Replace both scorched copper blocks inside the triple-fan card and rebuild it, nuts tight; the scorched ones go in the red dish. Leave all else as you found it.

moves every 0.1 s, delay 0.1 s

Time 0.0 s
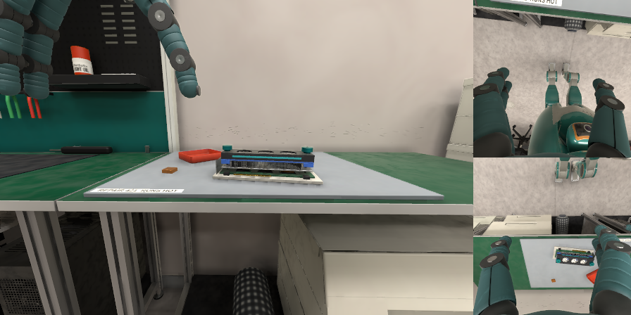C512 R547461283500600499400500498126t500425646i512574647m488574647e611416247 L470491291500600499600500501126t500575645i512426647m488426647e397445288

hold
B504500498
B514500493
B528501487
B541501481
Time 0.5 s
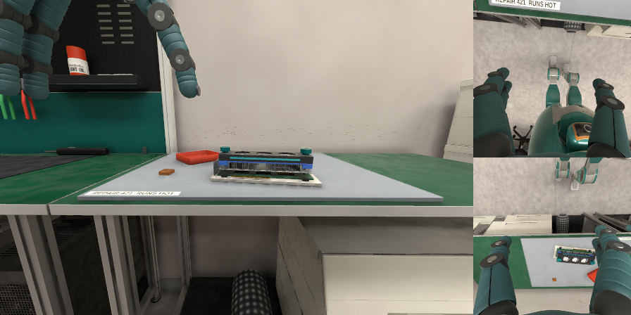C512 R547461283500600500400500498126t500425646i512574647m488574647e611416247 L470490291500600500600500501126t500575645i512426647m488426647e396445287

B551501476
B557501472
B560501471
B560501471
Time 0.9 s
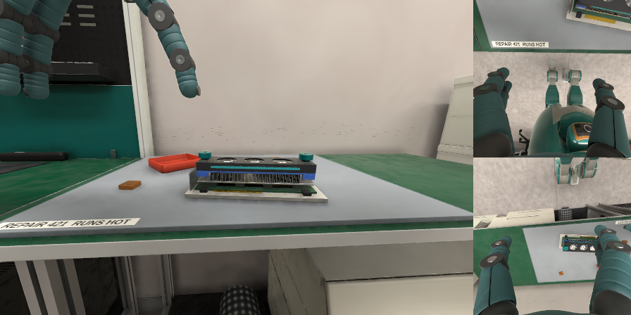C512 R547461283500600499400500498126t500425646i512574647m488574647e611416245 L470490291500600499600500501126t500575645i512426647m488426647e396445284

B556501473
B549501476
B539500480
B527500486
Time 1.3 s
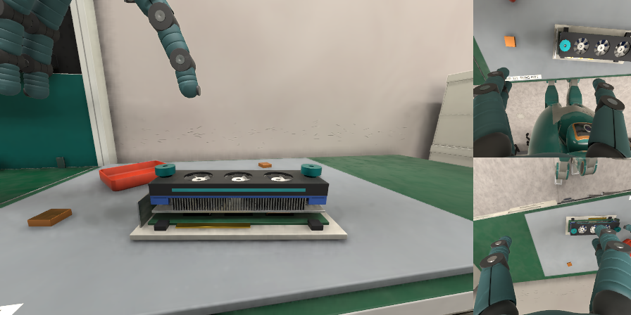C512 R547461283500600499400500498126t500425646i512574647m488574647e611415245 L470491292500600499600500501126t500575645i512426647m488426647e396445285

B513500493
hold
hold
hold
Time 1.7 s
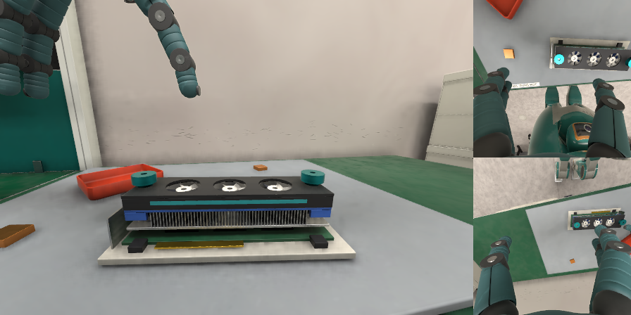C512 R547461283500600499400500498126t500425646i512574647m488574647e611416247 L470491291500600499600500501126t500575645i512426647m488426647e397445289

hold
hold
hold
hold
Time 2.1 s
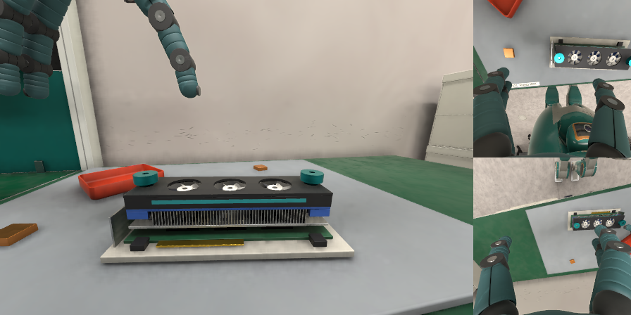C512 R547461283500600499400500498126t500425646i512574647m488574647e611416247 L470491291500600499600500501126t500575645i512426647m488426647e397445288

hold
hold
R501500501500501501500
R502500501500502502500
R503501501501503502500e504501495
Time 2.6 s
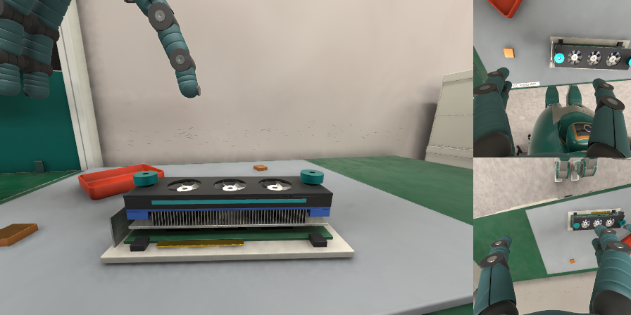C512 R547461283500600499400500498126t500425646i512574647m488574647e611416247 L470491291500600499600500501126t500575645i512426647m488426647e397445288

R504501502501504503500
R505501502501504504500e507503492
R506502503501505504500e507503490
R506502503501506505500e508504490
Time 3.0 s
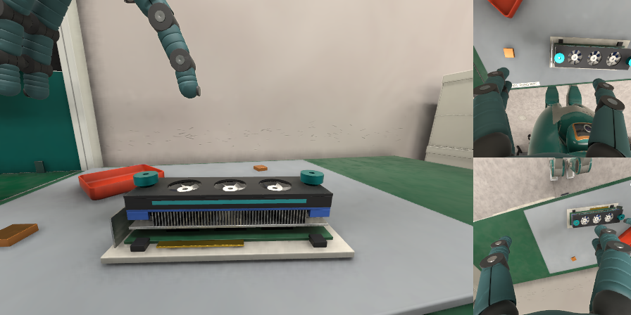C512 R549462284495600501400495504126t500425646i512574647m488574647e614417244 L470491291500600499600500501126t500575645i512426647m488426647e397445288

R507502504501506507500e511507491
R507502505501507508500e512508490
R507503505501508508500e512510491
R506504505500507509500e512512491
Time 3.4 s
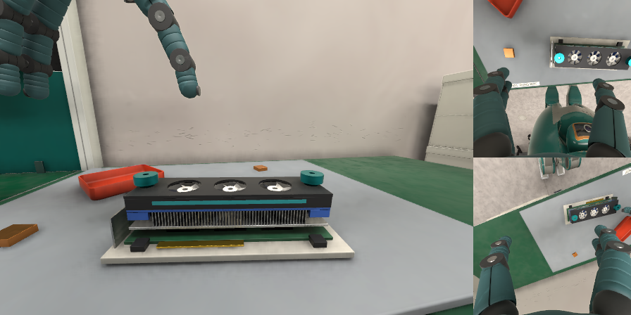C512 R551463286485599503402485513126t500425646i512574647m488574647e618420240 L470491291500600499600500501126t500575645i512426647m488426647e397445288

R505505505500507510500e513513492
R503505505500507511500e514515493
R502506506499507512500e514516494
R500507506498506513500e513518496
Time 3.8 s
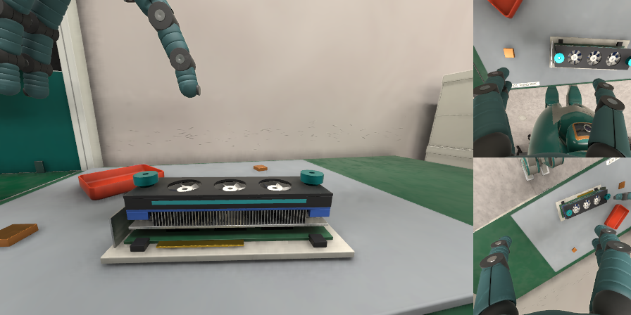C512 R553465288471595505408470524126t500425646i512574647m488574647e624426236 L470490291500600499600500501126t500575645i512426647m488426647e397445288

R497506506498506513500e513520498
R495507506498505513500e512521501
R492508506497504514500e512521504
R488508506496504514500e510521507
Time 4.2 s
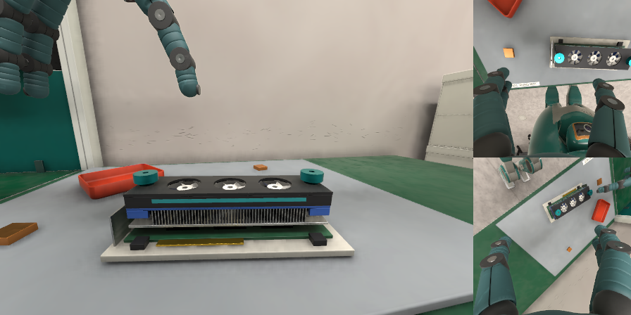C512 R551467291453588506418454533126t500425646i512574647m488574647e630434236 L470490291500600499600500501126t500575645i512426647m488426647e397445288

R485508505496503514500e508521510
R482507504495501514500e507522513
R479506503495500513500e505520516
R476507501494500512500e502518518
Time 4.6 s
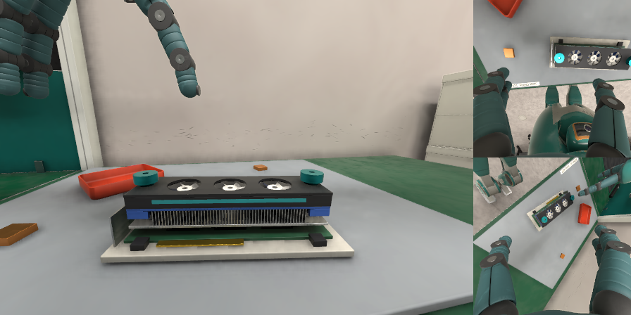C512 R544470293435576503431440540126t500425646i512574647m488574647e634444240 L470490291500600499600500501126t500575645i512426647m488426647e397445288

R473506500494499511500e499515521
R472506498493498510500e498512521
R471505496493497509500e496509522
R471506494493497507500e494508523
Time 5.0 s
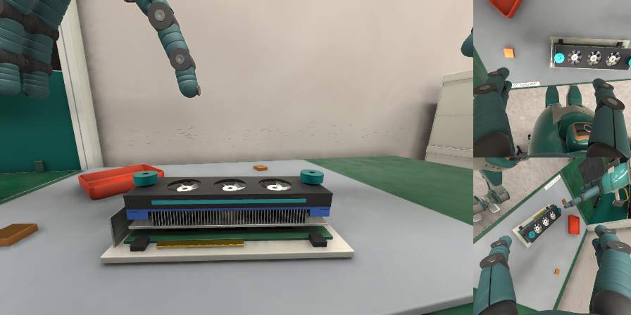C512 R532473292423564494441433545126t500425646i512574647m488574647e634451249 L470490291500600499600500501126t500575645i512426647m488426647e397445288

R471507492494496505500e492503523
R475510491498491501500e490502526
R483516491506484494500e484501532
R490521494513478487500e480499536
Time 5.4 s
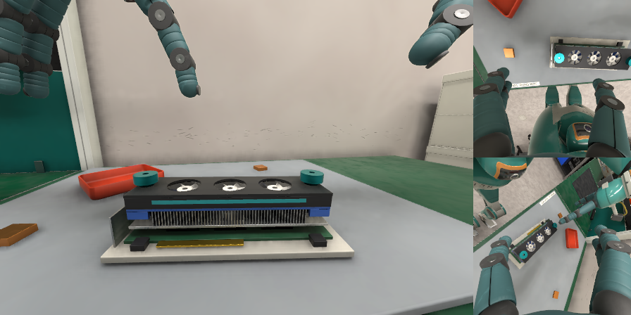C512 R520476289420558483441433545126t500425646i512574647m488574647e630453260 L470490291500600499600500501126t500575645i512426647m488426647e397445288

R494522497516477484500e477495535
R497520500516478484500e475493532
R499518503516479484500e473490529
R500516506515481483500e474485525
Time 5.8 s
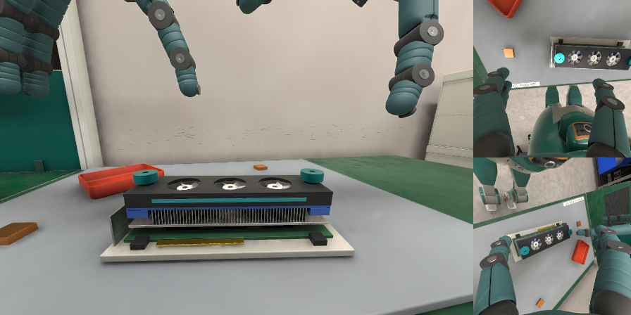C512 R518485287442577474419442507126t500425646i512574647m488574647e620451275 L470490291500600499600500501126t500575645i512426647m488426647e397445288

R501513508514483483500e473484522
R502509509514485484500e475483517
R503507510513486485500e476484514
R502504511511488487500e478486512
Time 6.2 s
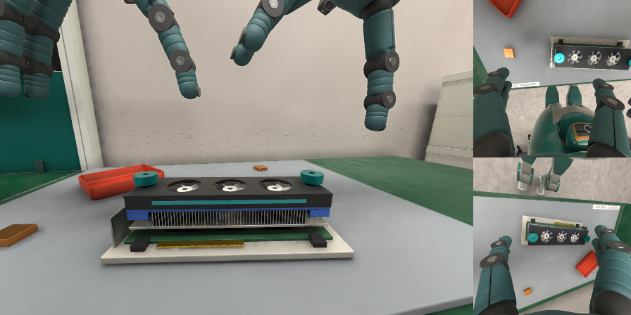C512 R519492290470594481410466473126t500425646i512574647m488574647e609445285 L470491291500600499600500501126t500575645i512426647m488426647e397445288

R502502510510490488500e480486509
R503501509509492489500e483486506
R502500508508493491500e485489505
R501499507506495493500e488492504
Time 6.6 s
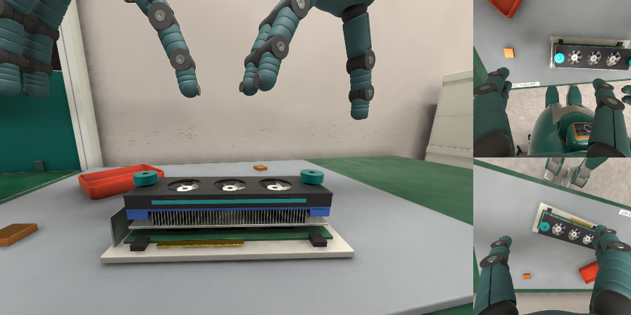C512 R521493295491599493412489454126t500425646i512574647m488574647e600438289 L470490291500600499600500501126t500575645i512426647m488426647e397445288

R501499505504496494500e491492502
R501499503503498496500e495495501
R501499501
hold
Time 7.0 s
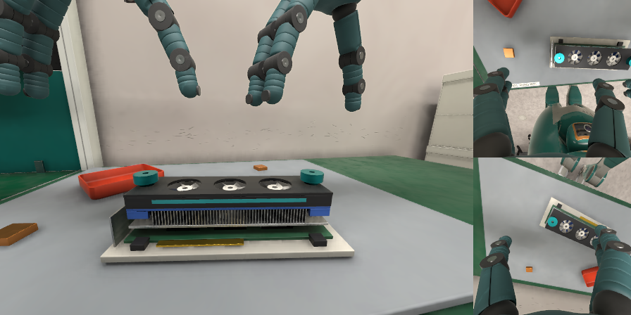C512 R521493298500600500414500448126t500425646i512574647m488574647e596435290 L470490291500600499600500501126t500575645i512426647m488426647e397445288

hold
hold
Rt500505500i500495500m500495500 L500501500500503500500t500495500i500505500m500505500
R500501500t500512500i500488500m500488500 L501502501500508500500t500488500i500512500m500512500
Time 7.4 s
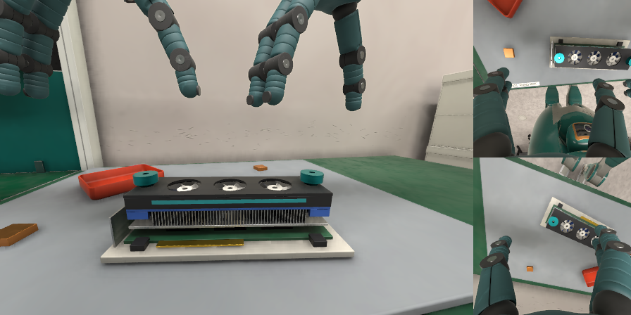C512 R521493298500600500414500449126t500425646i512574647m488574647e596435290 L470491291500600499600500501126t500575645i512426647m488426647e397445288

R500502500 L501503502500515500500t500488500i500512500m500512500
R500503500t500510499i500489499m500489499 L501505502500521500500t500490500i500511500m500511500
R500504500t500507500i500489500m500489500 L502506502500527500500t500493500i500511500m500511500
R500505500t500506500i500489500m500489500 L502507503500532500500t500494500i500511500m500511500
